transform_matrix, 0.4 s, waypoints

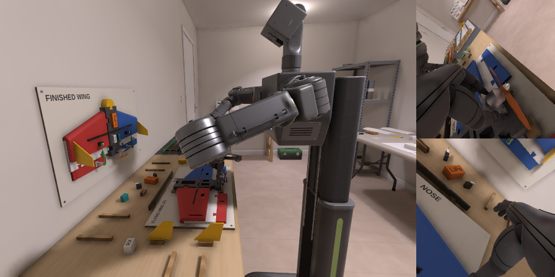R 463 -261 90, 0 0 -100, 100 0 0, 81, tips 13 -31 90, 18 109 90, 3 110 91, -11 110 88, -25 103 72. L 319 -49 72, 15 -10 -98, 2 99 -10, 15, tips 13 -19 104, 13 -56 105, 5 -38 53, -9 -36 47, -18 -35 43. Base. Camera 286 770 426, 8 -97 -23, -100 -8 -3
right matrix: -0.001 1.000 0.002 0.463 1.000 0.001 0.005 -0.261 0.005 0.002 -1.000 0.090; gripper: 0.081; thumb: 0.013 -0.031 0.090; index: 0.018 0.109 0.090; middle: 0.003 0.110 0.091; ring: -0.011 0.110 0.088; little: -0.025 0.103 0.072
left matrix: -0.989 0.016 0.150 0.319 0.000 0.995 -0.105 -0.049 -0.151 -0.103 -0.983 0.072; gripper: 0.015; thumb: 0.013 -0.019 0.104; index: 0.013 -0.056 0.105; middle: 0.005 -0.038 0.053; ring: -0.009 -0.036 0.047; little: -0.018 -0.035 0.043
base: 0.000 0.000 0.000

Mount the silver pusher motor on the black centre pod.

right matrix: -0.001 1.000 0.002 0.463 1.000 0.001 0.004 -0.261 0.004 0.002 -1.000 0.089; thumb: 0.013 -0.030 0.090; index: 0.017 0.109 0.090; little: -0.026 0.105 0.070
left matrix: -0.988 0.016 0.154 0.319 0.016 1.000 0.000 -0.052 -0.154 0.002 -0.988 0.068; gripper: 0.000; thumb: 0.014 -0.038 0.099; index: 0.015 -0.038 0.099; ring: -0.009 -0.035 0.047
